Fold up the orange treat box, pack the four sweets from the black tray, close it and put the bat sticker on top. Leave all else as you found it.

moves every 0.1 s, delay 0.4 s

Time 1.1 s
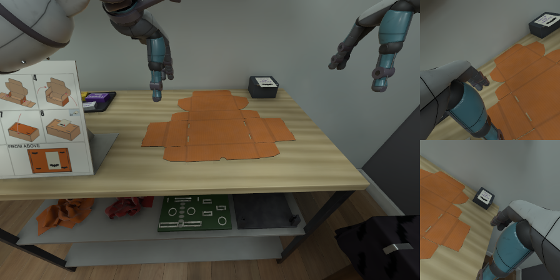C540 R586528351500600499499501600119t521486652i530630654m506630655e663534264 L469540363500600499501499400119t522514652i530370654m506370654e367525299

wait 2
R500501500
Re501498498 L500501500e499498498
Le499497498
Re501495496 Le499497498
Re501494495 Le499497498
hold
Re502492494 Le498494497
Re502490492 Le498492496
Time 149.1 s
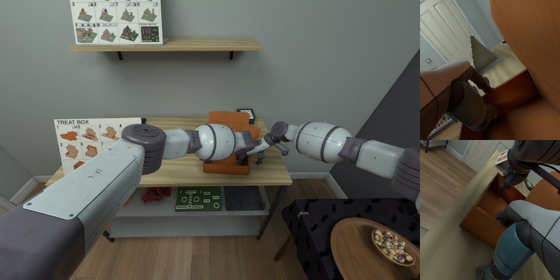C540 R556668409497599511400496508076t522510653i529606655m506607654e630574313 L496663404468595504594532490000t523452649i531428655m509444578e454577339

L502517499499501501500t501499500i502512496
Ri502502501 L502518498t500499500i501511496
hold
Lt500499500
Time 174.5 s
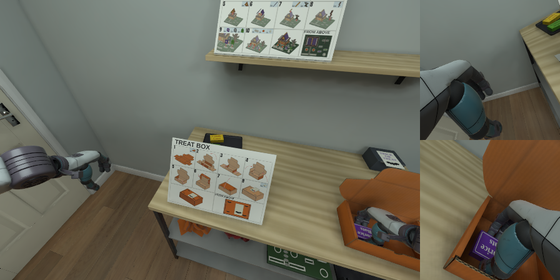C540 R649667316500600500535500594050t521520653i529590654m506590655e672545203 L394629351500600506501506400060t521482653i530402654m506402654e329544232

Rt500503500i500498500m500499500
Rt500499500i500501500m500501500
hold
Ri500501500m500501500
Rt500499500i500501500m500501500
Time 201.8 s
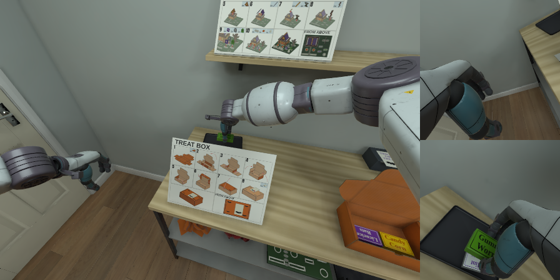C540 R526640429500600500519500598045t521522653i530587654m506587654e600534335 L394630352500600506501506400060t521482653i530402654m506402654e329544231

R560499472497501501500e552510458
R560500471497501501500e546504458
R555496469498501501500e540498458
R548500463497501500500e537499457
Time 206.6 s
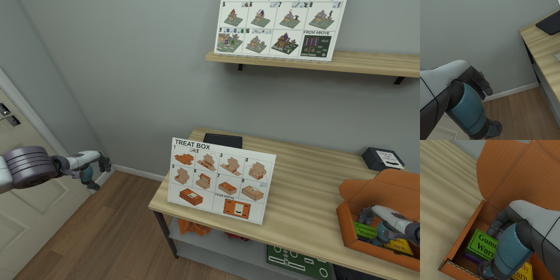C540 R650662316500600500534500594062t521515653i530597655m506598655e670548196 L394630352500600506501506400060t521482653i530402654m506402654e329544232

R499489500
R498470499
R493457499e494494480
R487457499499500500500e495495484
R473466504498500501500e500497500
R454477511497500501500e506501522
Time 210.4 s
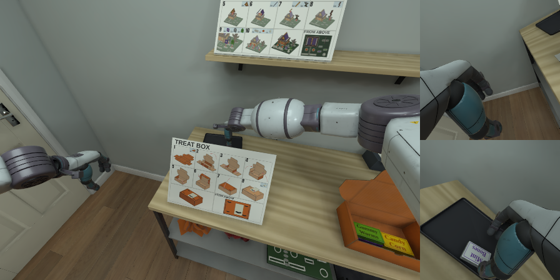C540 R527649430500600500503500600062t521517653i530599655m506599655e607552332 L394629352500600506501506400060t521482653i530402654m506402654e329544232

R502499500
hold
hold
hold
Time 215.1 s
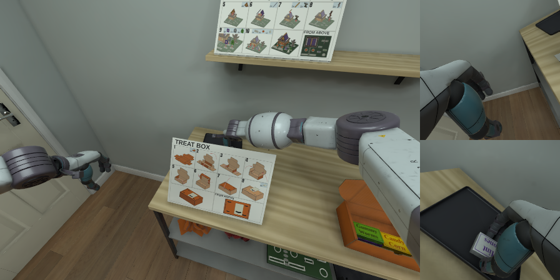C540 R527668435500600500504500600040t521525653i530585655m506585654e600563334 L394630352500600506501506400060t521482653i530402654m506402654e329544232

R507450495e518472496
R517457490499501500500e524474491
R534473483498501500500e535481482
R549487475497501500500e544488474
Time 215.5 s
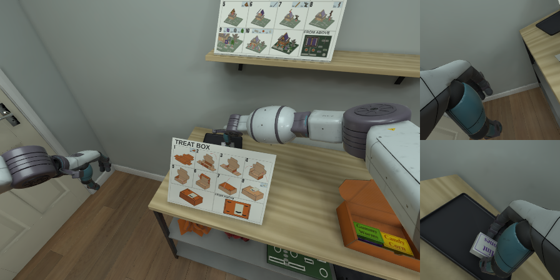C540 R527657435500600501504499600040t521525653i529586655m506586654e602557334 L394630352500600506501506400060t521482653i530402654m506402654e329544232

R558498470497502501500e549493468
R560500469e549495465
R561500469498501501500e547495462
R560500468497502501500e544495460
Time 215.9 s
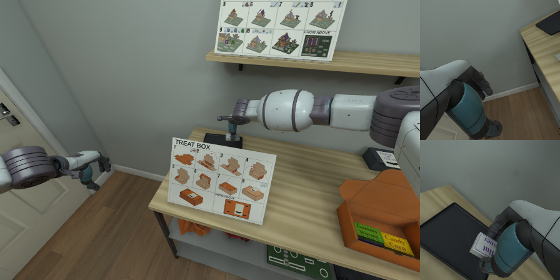C540 R535639430500600500505500600040t521525653i529586655m506586654e614546329 L394630352500600506501506400060t521482653i530402654m506402654e329544232

R558499468497502501500e541496458
R555501466497502500500e538498457
R549501461497502500500e534497457
R540500456496503501500e531497456
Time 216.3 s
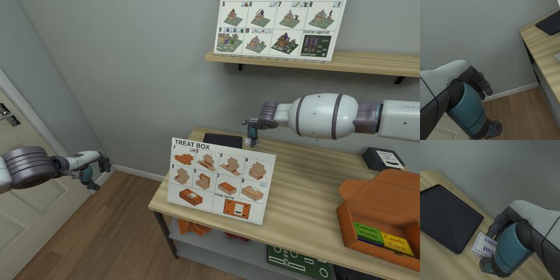C540 R556638419499600498507502600040t521525653i529586655m506586654e634543314 L394630352500600506501506400060t521482653i530402654m506402654e328544232

R529499450496503501500e528499456
R520501444496503501500e525500456
R513502439495504501500e523501456
R508500436495505501500e520502455
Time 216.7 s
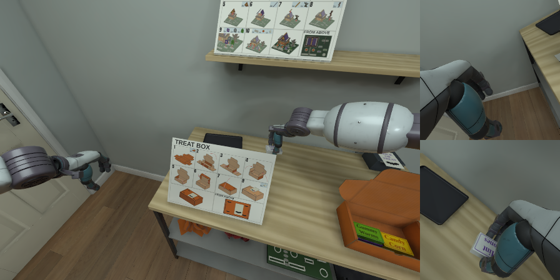C540 R583638402498600495510506599040t521525653i529586655m506586654e651542295 L394630352500600506501506400060t521482653i530402654m506402654e329544232

R505500434495505500500e518503454
R506499435495505500500t500511498i500493498e516502453
R510502436496505500500
R515502440497504500500
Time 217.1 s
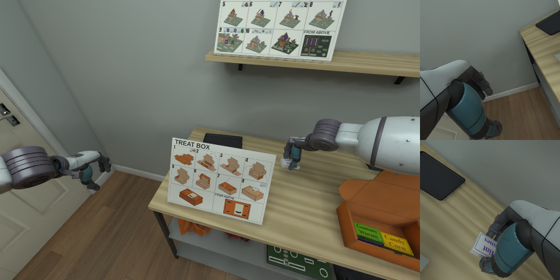C540 R593638381496599491514510598040t521525653i529586655m506586654e663542275 L394630352500600506501506400060t521482653i530402654m506402654e329544232

R524501446499505500500
R534502451502505499500
R545502458504505498500
R553502464505505497500e497504422
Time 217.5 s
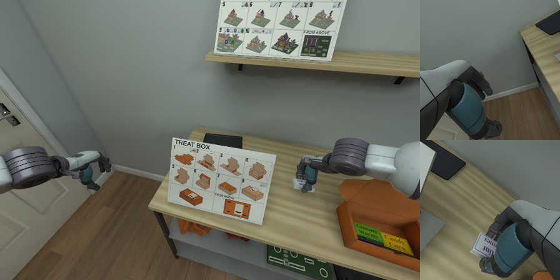C540 R597638349495599485522516596040t521525653i530585655m506586654e671543253 L394630352500600506501506400060t521482653i530402654m506402654e329544232

R558502469506504497500e491504424
R560502473505503498500e488501429
R562501476503502498500e486498440
R563502478502501498500e486495451
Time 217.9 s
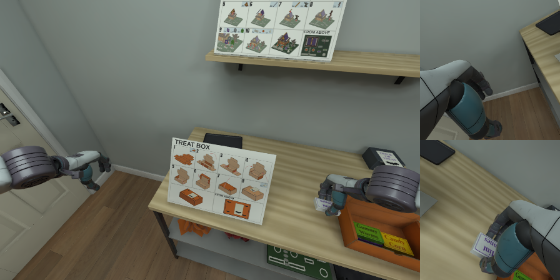C540 R611639328495599489530512595040t521525653i530585654m506586654e674545222 L394630352500600506501506400060t521482653i530402654m506402654e329544232

R563502481502500499500e487492460
R562502482502500499500e489490469
R555509484502500499500e492493481
R544516488
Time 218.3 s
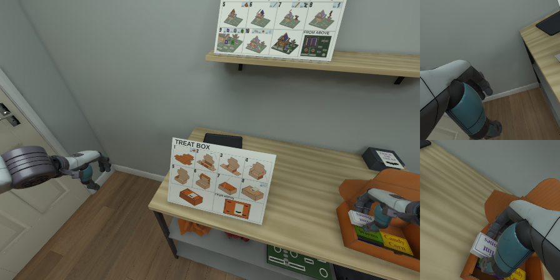C540 R637639316498600496534504594040t521525653i530585654m506586654e669545192 L394630352500600506501506400060t521482653i530402654m506402654e329544232

R527527495
R513535500
R505535502e505514512
R502529502
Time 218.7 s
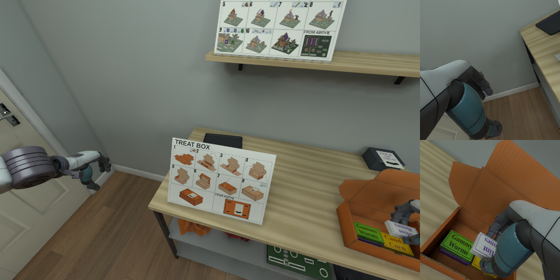C540 R661640309500600499534501594040t521525653i530585654m506586654e665542178 L394630352500600506501506400060t521482653i530402654m506402654e329544232

R501522501
R500516500
R500508500
hold
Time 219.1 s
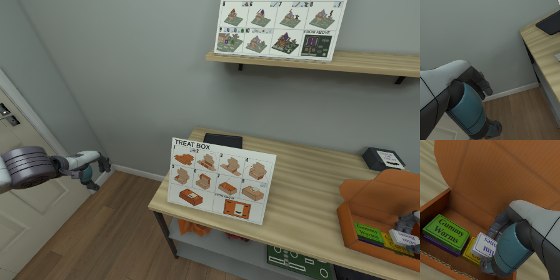C540 R671653306500600500534501594040t520525653i530585654m506586654e666544182 L394630352500600506501506400060t521482653i530402654m506402654e329544232

hold
Rt500506499i500497499m500498499
Rt500499500i500499500m500499500
Ri500501500m500501500
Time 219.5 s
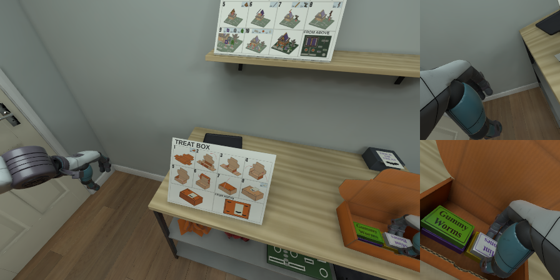C540 R672662307500600500534500594040t520525653i530585654m506586654e667547185 L394630352500600506501506400060t521482653i530402654m506402654e329544232

hold
Rt501500500i500502500m500502500
Rt500499500i500502500m500502500
Rt500496500i500506500m500506500
Rt500492500i500510500m500513500
Rt501494500i500509500m500514500
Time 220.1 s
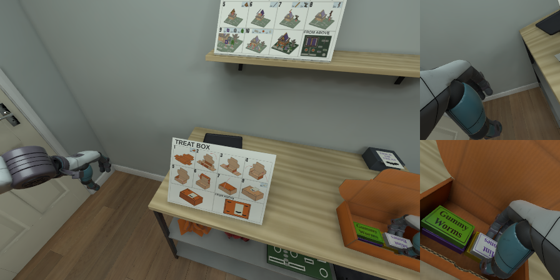C540 R672662307500600500534500594043t520523653i530586654m505587655e667547185 L394630352500600506501506400060t521482653i530402654m506402654e329544232

Rt501497500i500506500m500508500
Rt501501500m500501500
Rm500498500
hold
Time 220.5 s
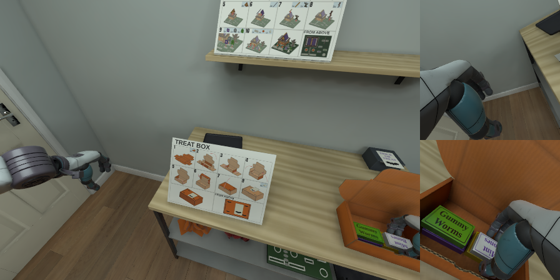C540 R672662307500600500534500594057t520518653i530594654m505596655e667547185 L394630352500600506501506400060t521482653i530402654m506402654e329544232

hold
R499490499m500499500
R499472498
R499459496e493486480
R498456494501500500500
R497455491502500500500
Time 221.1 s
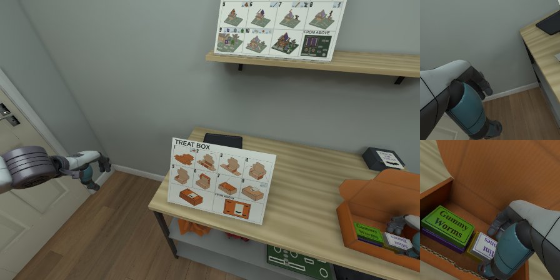C540 R672662307500600500534500594061t521517653i530598654m505599654e667547185 L394630352500600506501506400060t521482653i530402654m506402654e329544232

R496454488502500499500
R496453485503500499500e483486467
R495452482504500499500e479488464
R496462485503500499500
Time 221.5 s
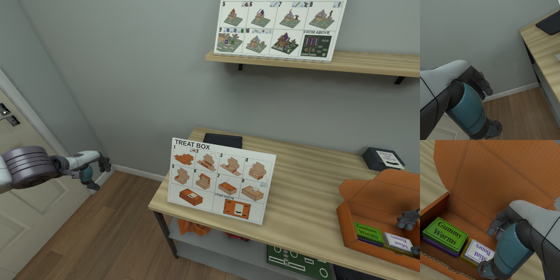C540 R671647306500600501534499594060t521517653i530598654m505598654e664542178 L394630352500600506501506400060t521482653i530402654m506402654e329544232

R498483493
hold
R501502502
hold
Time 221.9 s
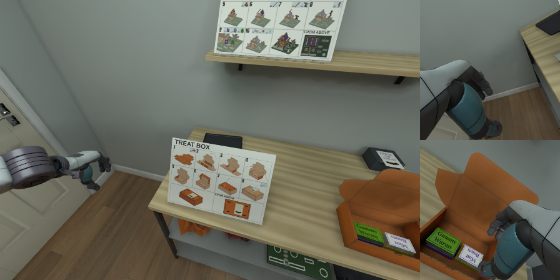C540 R669626299502600506534494594060t522517653i530598654m505598654e657535163 L394630352500600506501506400060t521482653i530402654m506402654e329544232

R500500500
R499499500
R498499501 B500499500
R498500502
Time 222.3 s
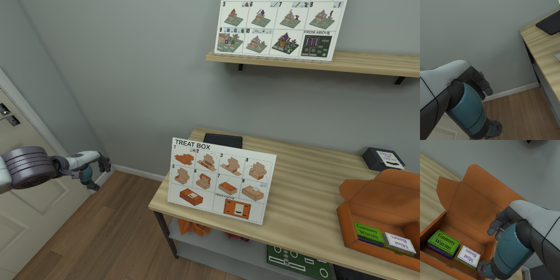C540 R669621297503600506534493594060t522517653i530598654m505598654e655533160 L394630352500600506501506400060t521482653i530402654m506402654e329544232

R498501503 B499498499
R498501503 B498498498
R497500502 B498497498
R496500502 B499497499
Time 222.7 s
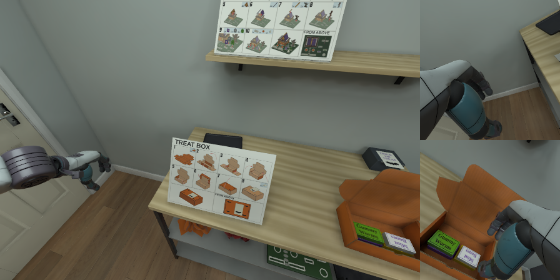C540 R669621298503600506534493594060t522517653i530598654m505598654e656533161 L394630352500600506501506400060t521482653i530402654m506402654e329544232

R495500503 B498496499
R494500505500499500500 B498496498
R494500505 B498495498
R494500505 B498495498
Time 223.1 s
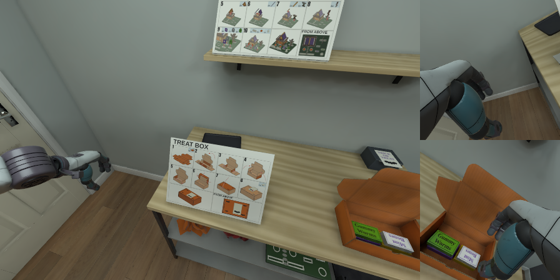C540 R668621299502600506534493594060t522517653i530598654m505598654e656534161 L394630352500600506501506400060t521482653i530402654m506402654e329544232

R493500505 B497494498
R493500505 B497494497
R492500506500499500500 B497494497
R491500507e503506505 B497493497
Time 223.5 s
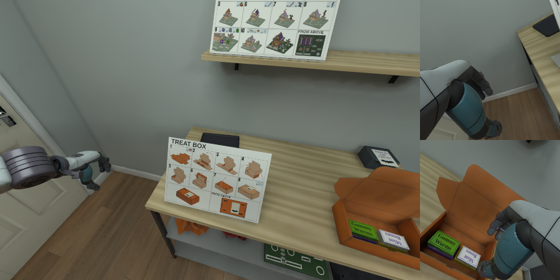C540 R665621301502600506534493594060t522517653i530598654m505598654e657534163 L394630352500600506501506400060t521482653i530402654m506402654e329544232

R491500507500499500500 B496493497
R491500508 B496492497
R489500508 B496492496
R489501508500499500500 B496491496
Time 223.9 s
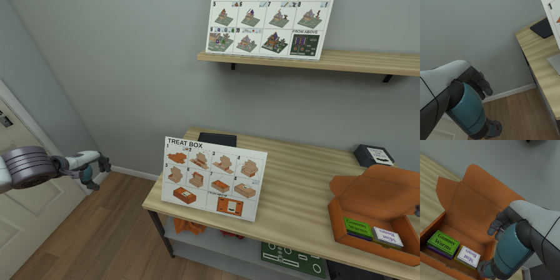C540 R662621303502600506533493594060t522517653i530598654m505598654e658535165 L394630352500600506501506400060t521482653i530402654m506402654e329544232

R489501508 B496491496
R488500509500499500500 B496491496
R487500509 B495491496
R487499509501499500500e504507509 B495490496
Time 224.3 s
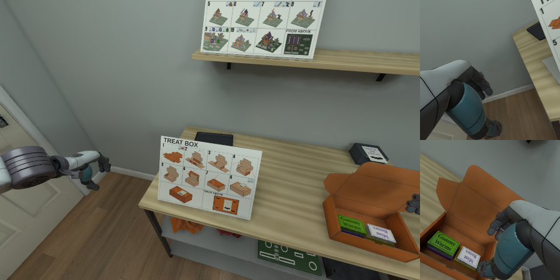C540 R657621307502600506532493594060t522517653i530598654m505598654e660537168 L394629352500600506501506400060t521482653i530402654m506402654e329544232

R487499509e505507509 B495489495
R487500510500499500500e506504512 B495489495
R486501511e507502514 B494489495
R485501511500499500500e506504514 B494489495
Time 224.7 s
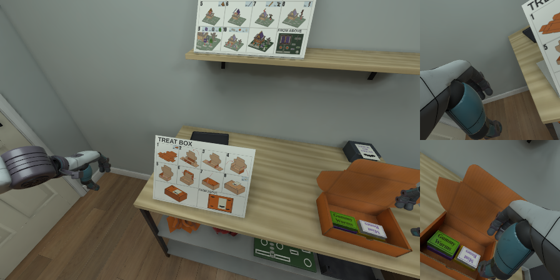C540 R652621310502600506531493595060t522517653i530598654m505598654e662538172 L394630352500600506501506400060t521482653i530402654m506402654e329544232

R484499511500498500500e506504514 B494488495
R484500510 B494488495
R484500511500499500500 B494487495
R484500512 B494487494
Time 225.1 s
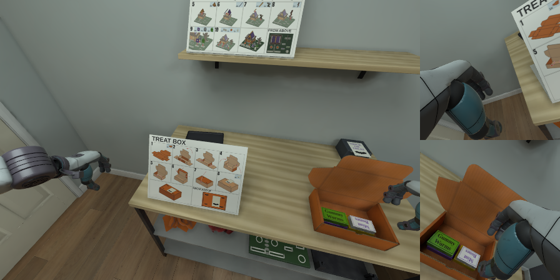C540 R646622315502600507530493595060t522517653i530598654m505598654e664541177 L394630352500600506501506400060t521482653i530402654m506402654e329544232

R483500512500499500500 B494487494
R482500512500498500500 B494487494
R481499511 B494487494
R481500512500499500500e506505519 B493486494
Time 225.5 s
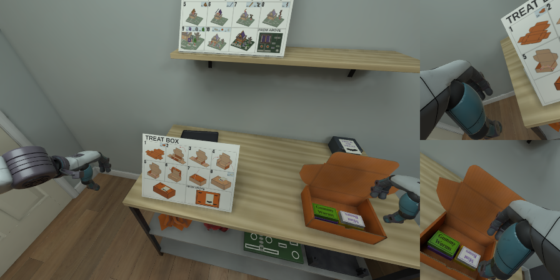C540 R639621320502600507528493596060t522517653i530598654m505598654e667542184 L394630352500600506501506400060t521482653i530402654m506402654e329544232

R482500512500499500500 B493486494
R482500512500498500500 B493486494
R481500512 B493486494
R480500513500499500500 B493485494
